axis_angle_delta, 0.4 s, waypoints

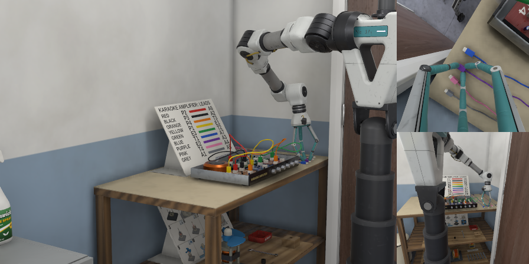R -341 -563 855, -6 14 -99, 34 -93 -15, 17, tips 0 -17 199, 11 6 198, -14 8 199. Base. Camera 1645 1029 1345, -65 -75 -15, -76 65 0

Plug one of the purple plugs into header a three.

position: 0.1 -0.1 1.0; rotation: -0.72 -0.67 -0.15 0.3; gripper: 0.0; thumb: 0.0 0.6 -0.2; index: -0.6 -0.3 -0.2; middle: 0.8 -0.4 -0.3
base: 0.0 0.0 0.0
